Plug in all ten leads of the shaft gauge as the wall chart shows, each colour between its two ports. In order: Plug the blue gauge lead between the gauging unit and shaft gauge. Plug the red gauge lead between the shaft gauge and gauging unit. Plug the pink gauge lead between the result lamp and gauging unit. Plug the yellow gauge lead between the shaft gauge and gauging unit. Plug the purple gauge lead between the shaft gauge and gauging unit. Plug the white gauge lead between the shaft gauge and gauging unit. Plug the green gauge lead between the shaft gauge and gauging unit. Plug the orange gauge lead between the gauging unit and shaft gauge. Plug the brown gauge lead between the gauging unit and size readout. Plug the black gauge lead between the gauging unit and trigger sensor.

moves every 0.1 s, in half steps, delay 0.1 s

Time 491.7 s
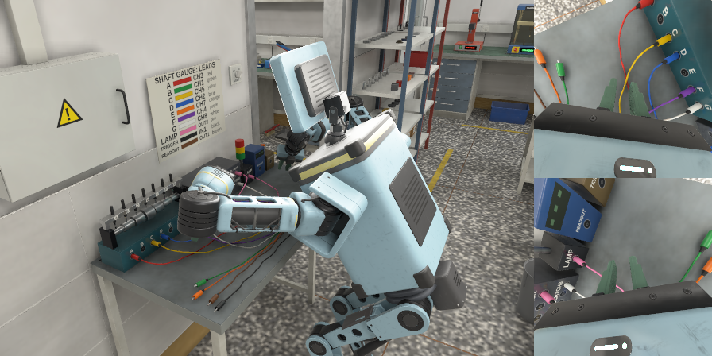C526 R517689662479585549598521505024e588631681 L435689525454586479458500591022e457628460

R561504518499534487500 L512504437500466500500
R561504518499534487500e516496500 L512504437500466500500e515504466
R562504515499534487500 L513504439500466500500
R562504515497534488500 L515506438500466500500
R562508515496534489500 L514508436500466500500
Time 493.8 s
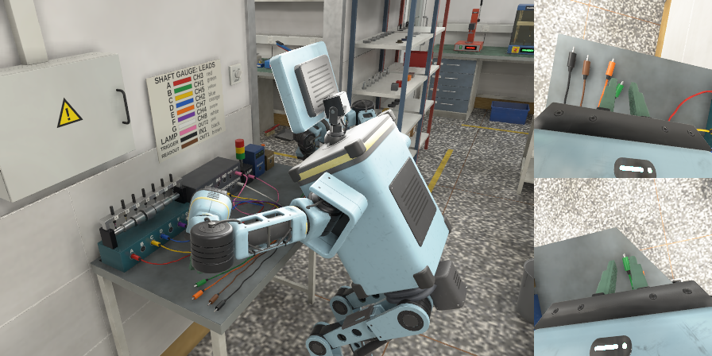C526 R548695669526586543586500449024e600636682 L442695494472587459417500556022e466636440

R500538500 L508528509500532500500e505508493
R500532500498496501500 L509530508500530500500e505504493
R499528498 L506534506500522500500
R502526499 L504536502500514500500
R500518500 L501530502
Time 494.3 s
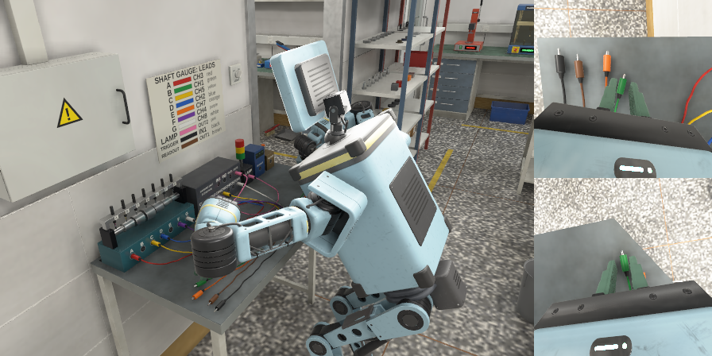C526 R548704669524587544588500452024e598637683 L444704496463586466433500574022e467639439

R500514500 L500522500
R500508500 L500512500
L500504500
hold
R500500500500500500476 L500500500500500500478
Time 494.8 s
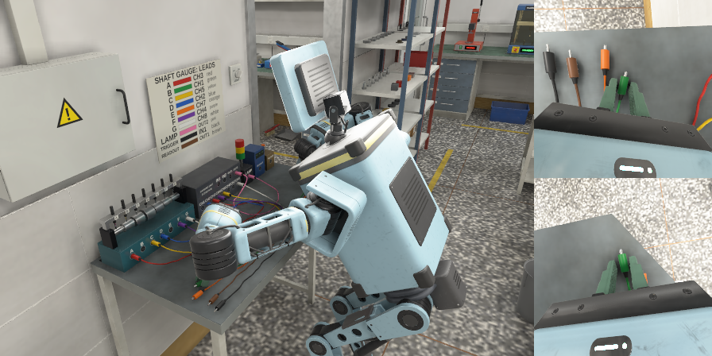C526 R548707669524587544588500452024e598638683 L444708496462586467434500575022e467640439

hold
hold
hold
hold
hold
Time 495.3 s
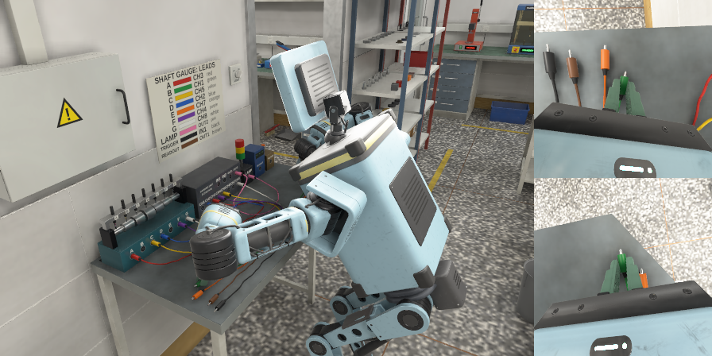C526 R548707669524587544588500452012e598638683 L444708496462586467434500575012e467640439

hold
hold
R498486497500496500500 L501494502500502500500
R493470492500490500500 L502484503500504500500
R479452487500480500500 L506472506500508500500
R462442483500474500500 L506464510500512500500
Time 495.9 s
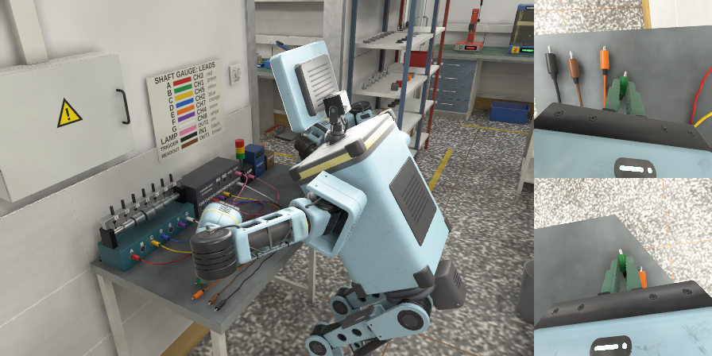C526 R546701667520587545592500460012e598636682 L445704496461586468437500577012e467639438

R436446482500470500500 L496460514500518500500
R415458480500466500500 L487464517499522498500
R400466479500466500500 L476474519499524498500
R399468478500466500500 L470480520500524500500
R401472470500466500500 L467486519503524501500
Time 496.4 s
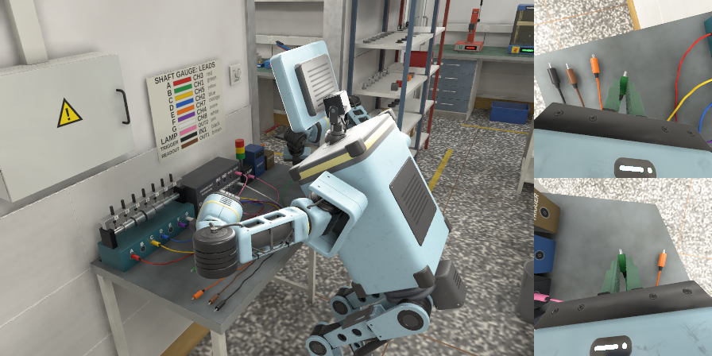C526 R524689662506587550599499489012e581629680 L441696501456587476453501588012e468637437

R403474461499466503500e428474475 L465488520503526501500
R406478450499466503500e427474471 L464490518500526500500
R409482444500466500500e429480470 L464490518500526500500
R414486436500468500500e426486464 L465492520500526500500
R419492432498470501500e429492462 L465494520500524500500
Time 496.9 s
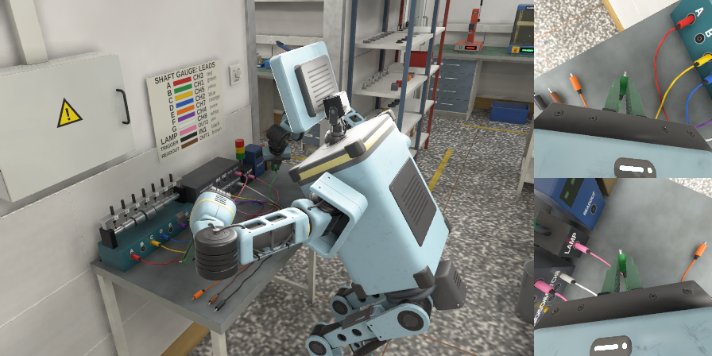C526 R499684648491587549598499520012e560623672 L431693506452587488476500597012e469637437

R421494428498470501500e432492459 L465494520501524502500
R425498423500472500500 L465494520501526502500
R427496422501472502500 L465494520500526500500
R427496422499472503500 L465496520500524500500
R427496422498472501500 L467496519500524500500
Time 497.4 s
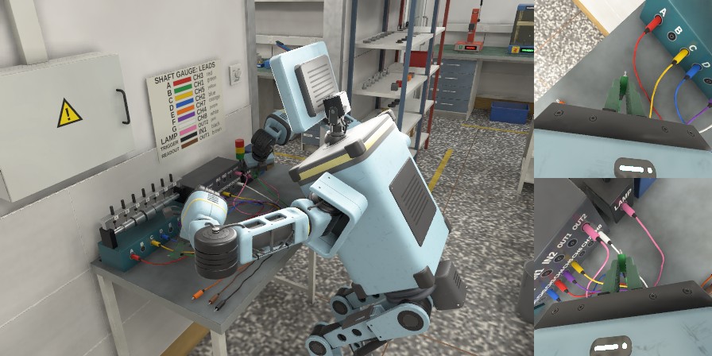C526 R478682628477587545589500545012e542622659 L422692512450587499499500600012e468637437

R429498421500472500500 L467496519500526500500
R429498421500472500500 L467496519500526500500
R428498419498472501500 L467496519500524500500
R428498419498472501500 L467496519500524500500
R429498421501472502500 L467496519501526502500
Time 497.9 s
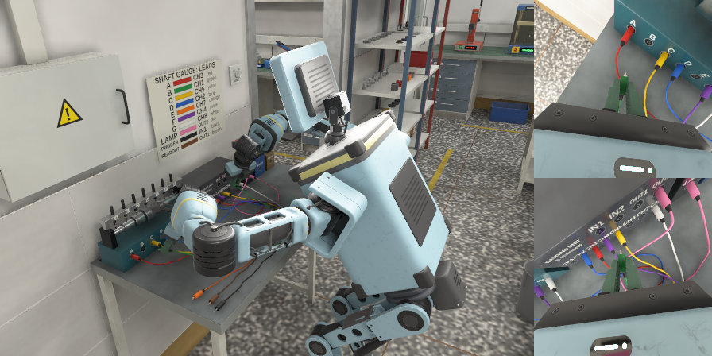C526 R456682604466587536573499569012e527625642 L412690518452587512525500597012e467637439

R433502425501472502500 L467502519503526501500
R439512431499474503500 L469508518500524500500
R452530449498478501500 L472516516500522500500
R466546469500482500500 L476522514500522500500
R479554484500486500500 L481528511500518500500
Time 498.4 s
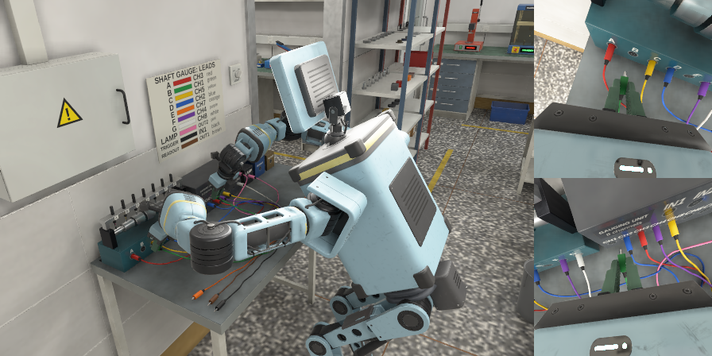C526 R444687591460587529558499581012e519631629 L405694522455587522544500590012e465637442

R488554491498488501500 L485530511500514500500
R491546496498490501500 L491526508500510500500
R494534497500494500500 L493516504500506500500
R493518500 L495508503500504500500
R494506501 L493502504e497494506
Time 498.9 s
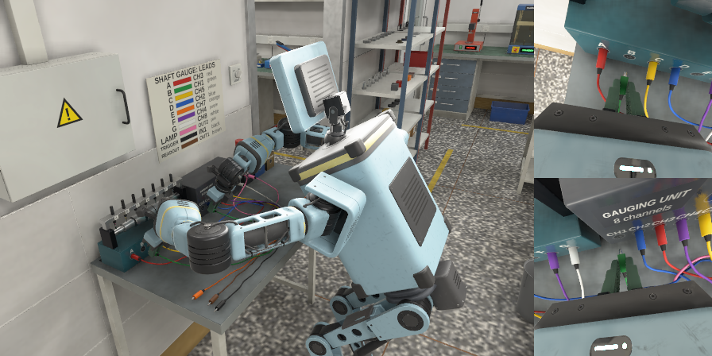C526 R441698589458587526552500586012e518637628 L402699524457587526552500586012e464639443

R497500502 Le497492506
R498500504 L497498502
hold
hold
hold
R494500506 L492498507
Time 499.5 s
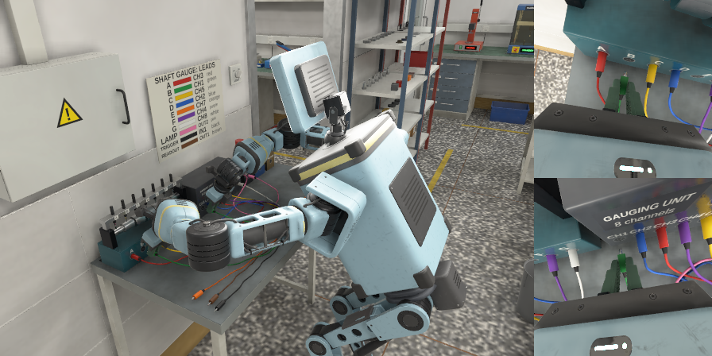C526 R440698590458587526552500586012e518637628 L401699524457587526552500586012e463638444

R489500513 L485498511
R487502514 L484500512
R488500512 L484500509
R488500507 L486500508
R488500507501498502500 L488500507
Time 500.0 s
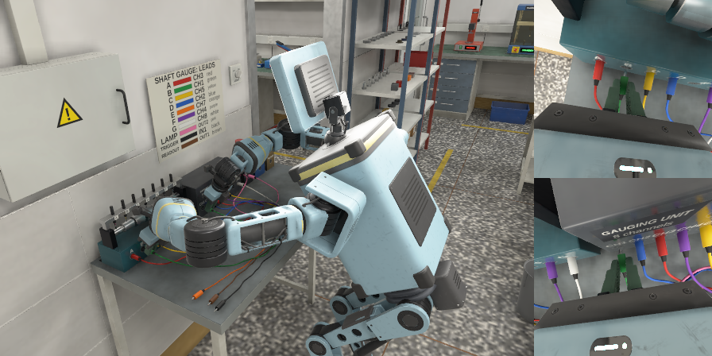C526 R437698593458587526552500585012e517638628 L397699527457587526552500586012e461637448

R484500509 L484500509501500502500
R480498514502500503500 L481500511502500503500
R478500518 L477498516
R475500521503500505500 L476498514503500505500
R475500521 L478498513
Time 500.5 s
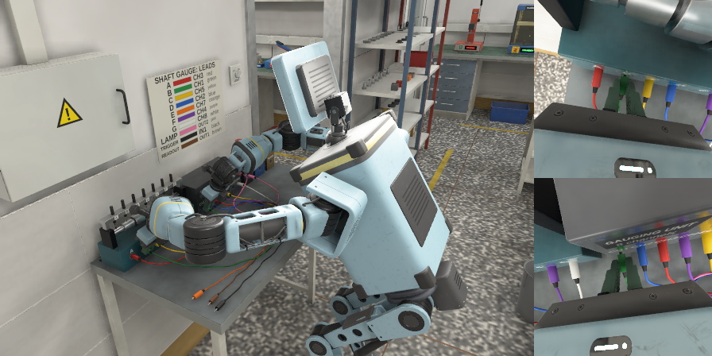C526 R435698593458587526551500586012e517639627 L395699528457587526551500586012e459637451

hold
hold
R488500511 L488498507502500503500
R492500507500502504500 L493498504
R499500503501502502500 L500498500501500502500
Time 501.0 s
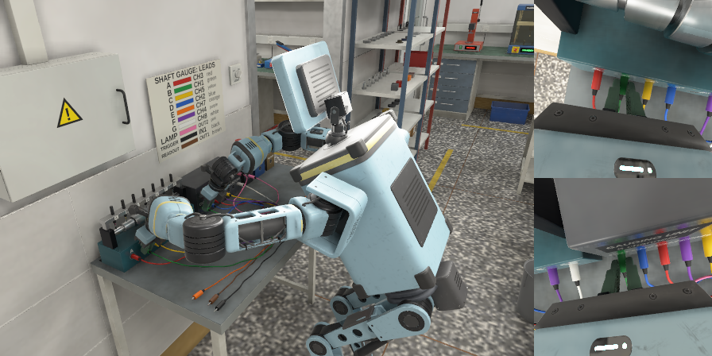C526 R435698594457587526551500586012e517639627 L395699528457587526552500586012e460637450

R504500500500502500500 L503498498500500500500
L503498498
L503498498
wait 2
R502498499500500500500 L502498499
hold
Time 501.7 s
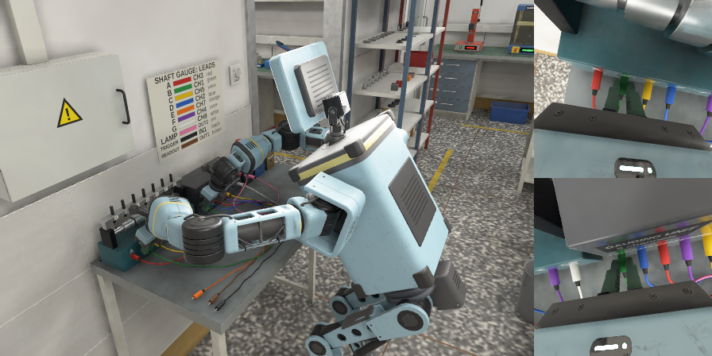C526 R435698594457586526552500586012e517638627 L395699528457586526552500585012e460638450

hold
hold
R502500499 L502500499
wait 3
R502500499500500500510 L502500499500500500510
hold
R500498500
hold
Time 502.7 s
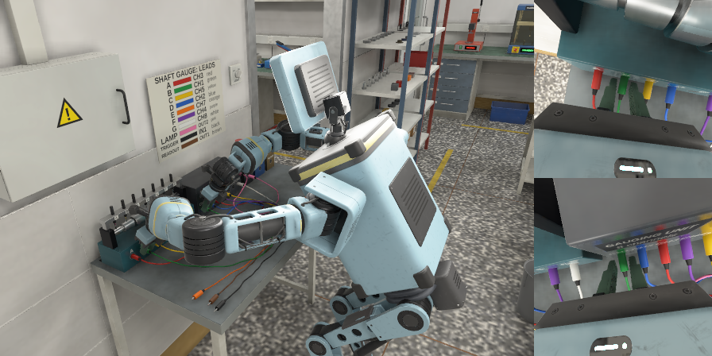C526 R435698594457586526551500586022e517638627 L395699528457586526552500586022e460638450

R500496500 L500496500
R510488497499504498500 L508486493500496500500
R522472494499512498500 L517476485500490500500
R536452498500520500500 L524464477500482500500
R550440506502526499500 L526460469500474500500
